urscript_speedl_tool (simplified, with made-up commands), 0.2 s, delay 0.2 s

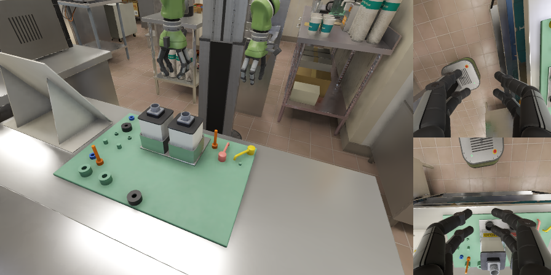R -109 324 772, 0 100 0, 93 0 -37, 34, tips 18 -25 147, 18 25 147, -18 25 146, -18 -25 146. L 203 358 822, 0 100 0, -60 0 -80, 59, tips 18 29 147, 18 -46 152, -18 -30 147, -18 30 146. Base. Camera 1353, 3 64 77, 100 -4 0

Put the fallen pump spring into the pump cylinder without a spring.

right: speedl(in_tool([0.091, 0.003, 0.005, 0.01, 0.21, 0.00]), a=5)
right: rq_move(186)
right: set_thumb([0.000, 0.000, 0.000])
right: set_index([0.000, 0.000, 0.000])
right: set_middle([0.000, 0.000, 0.000])
right: set_ring([0.000, 0.000, 0.000])
left: speedl(in_tool([0.000, 0.000, 0.000, 0.00, 0.00, 0.00]), a=5)
left: rq_move(136)
left: set_thumb([0.000, 0.000, 0.000])
left: set_index([0.000, 0.000, 0.000])
left: set_middle([0.000, 0.000, 0.000])
left: set_ring([0.000, 0.000, 0.000])
set_base([0.000, 0.000, 0.00])
